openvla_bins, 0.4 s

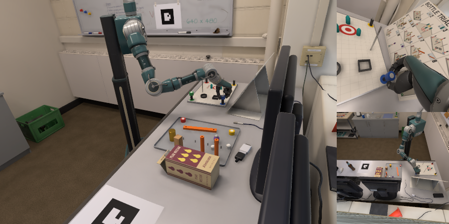R 339 -96 1362, 10 85 52, 93 -26 26, 27, tips 14 26 124, 23 70 126, 6 67 124, -11 43 56, -22 42 51. Base. Camera 1420, -10 -87 -49

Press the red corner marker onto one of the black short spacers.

101 107 101 130 154 143 104 128 126 128 128 129 128 129 130 129 128 127 133 128 127 132 128 128 128
